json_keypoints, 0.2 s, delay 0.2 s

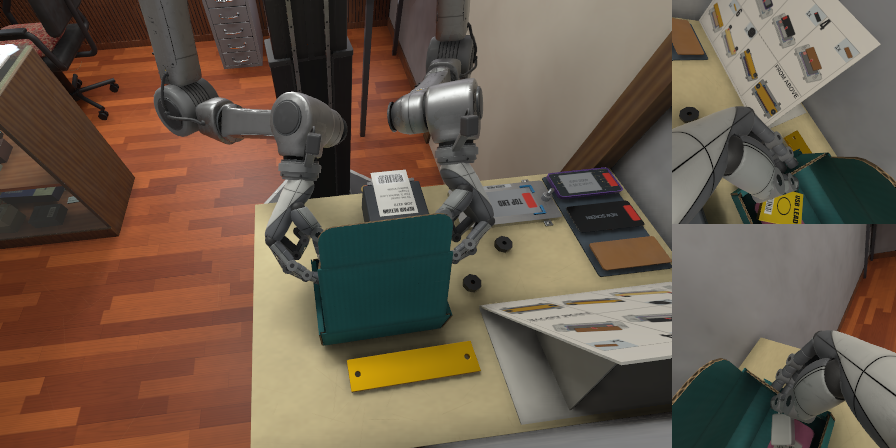R 578 -103 935, 70 40 -58, 25 -91 -33, 3, tips 17 41 135, 25 59 135, 7 61 137, -11 47 60. L 594 97 935, 54 -68 -50, -51 -74 45, 8, tips 16 -35 135, 26 -57 136, 8 -62 137, -11 -46 60. Base. Camera 810 -116 1423, -54 10 -84, 22 98 -2
{"right": {"points": [493.1, -151.1, 1004.6, 574.9, -92.3, 938.3, 580.6, -113.2, 930.7], "thumb": [16.9, 40.6, 134.7], "index": [25.5, 59.0, 135.2], "middle": [7.2, 60.6, 137.4], "ring": [-10.8, 46.9, 60.4]}, "left": {"points": [529.3, 178.0, 995.3, 587.1, 86.5, 941.6, 601.3, 107.0, 929.2], "thumb": [15.9, -35.3, 135.3], "index": [26.1, -57.1, 135.9], "middle": [8.0, -61.7, 136.5], "ring": [-11.3, -46.4, 60.0]}, "base": [0.0, 0.0, 0.000]}

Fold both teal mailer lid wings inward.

{"right": {"points": [482.3, -152.1, 977.4, 565.4, -92.8, 913.4, 571.3, -110.9, 907.5], "thumb": [18.0, 57.3, 129.3], "index": [24.2, 53.9, 133.5], "middle": [6.2, 46.5, 130.4], "ring": [-10.8, 46.3, 60.5]}, "left": {"points": [519.0, 177.7, 968.5, 578.6, 88.2, 914.2, 589.7, 102.7, 906.1], "thumb": [18.0, -55.7, 129.2], "index": [24.3, -51.0, 133.7], "middle": [6.0, -52.7, 132.4], "ring": [-11.3, -46.1, 60.4]}, "base": [0.1, 0.1, 0.000]}
